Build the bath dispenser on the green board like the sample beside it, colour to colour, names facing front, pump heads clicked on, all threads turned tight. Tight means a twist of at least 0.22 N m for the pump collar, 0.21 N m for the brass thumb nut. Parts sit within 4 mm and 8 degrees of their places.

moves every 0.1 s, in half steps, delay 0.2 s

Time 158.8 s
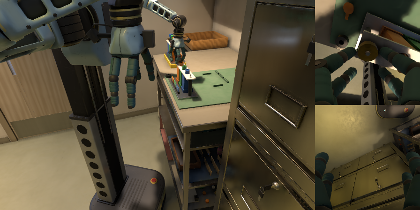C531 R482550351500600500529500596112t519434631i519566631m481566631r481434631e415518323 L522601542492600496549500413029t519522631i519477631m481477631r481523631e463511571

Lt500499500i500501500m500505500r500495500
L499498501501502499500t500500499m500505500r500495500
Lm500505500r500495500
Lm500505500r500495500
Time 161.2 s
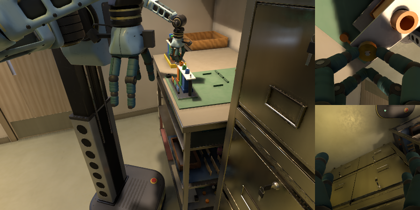C531 R482550351500600500529500596112t519434631i519566631m481566631r481434631e415518323 L522601548493600506437500422020t520518630i519482630m481495630r481504630e464510571

L507498507500566500500e497502500
L509498506500566500500
L509498506500568500500
L509498503500564500500
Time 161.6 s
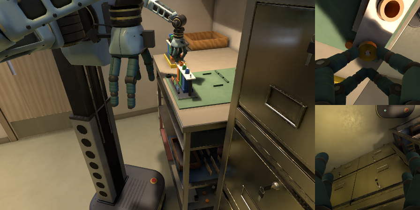C531 R482550351500600500529500596112t519434631i519566631m481566631r481434631e415518323 L524601549496600508413500451020t520518629i519482630m481495630r481504630e464510571

L506498503499546499500
L501498501499526499500
hold
L500498500
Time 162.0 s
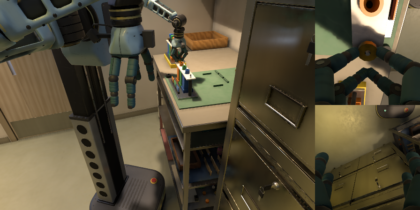C531 R482550351500600500529500596112t519434631i519566631m481566631r481434631e415518323 L525601549499600509402500482020t520518629i519482630m481495630r481504630e464509570

hold
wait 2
L501498501500518500500
L504498501500534500500i501546464
L507498501500548500500i501546464
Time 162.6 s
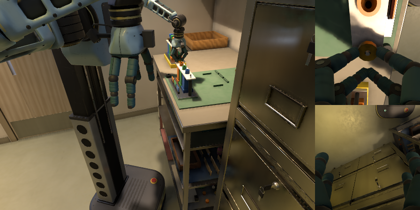C531 R482550351500600500529500596112t519434631i519566631m481566631r481434631e415518323 L525601549499600508401501484020t520518629i519482630m481495630r481504630e464509570

L506498500499550501500t498469482i501546464e503504500
L506498500499536501500i501546464
L503498500500520500500i501546464
L500498500500508500500i502546464
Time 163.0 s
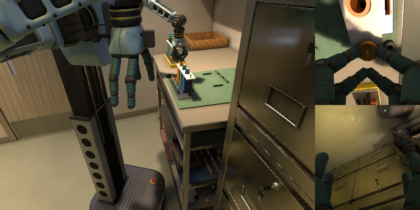C531 R482550351500600500529500596112t519434631i519566631m481566631r481434631e415518323 L526601549501600508400500506020t520518629i519482630m481495630r481504630e464509570

Li502546465
Li501546464
Li501546464
Li501546464
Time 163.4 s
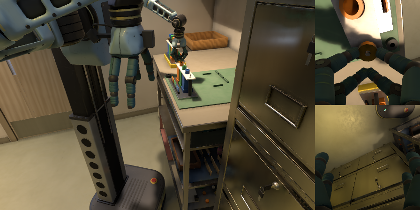C531 R482550351500600500529500596112t519434631i519566631m481566631r481434631e415518323 L526601549501600508401500515020t518518629i519482630m481495630r481504630e464509571

Li501546464
Lt500472486i501542472m500537469r500464469
Lt500488496i501520492m500518490r500482490
Lt500501500i500499500m500499500r500501500
Lt500503500i500497500m500497500r500503500
L499498501500500500500t500504500i500495500m500496500r500504500
L499490501500490500500t500509500i500491500m500483500r500517500
L499482501500476497500t500510501m500483501r500517501
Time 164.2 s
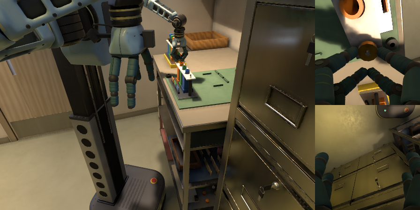C531 R482550351500600500529500596112t519434631i519566631m481566631r481434631e415518323 L527601549501600508401500515026t519522630i519479631m481493630r481507630e464509571

L496472499500456497500t500505501i500497500m500485501r500515501
L494470497499438496500t500498500
L490474496497428500500t500496500i500502500m500496500r500504500
L489484495497422500500e492506500
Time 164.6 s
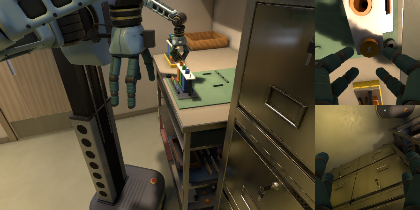C531 R482550351500600500529500596112t519434631i519566631m481566631r481434631e415518323 L527598549501600508400501499041t519530631i519472631m481477631r481523631e463508570

L484494493497422503500
L483500492497422503500
L483500492497422503500
L483500492499422504500
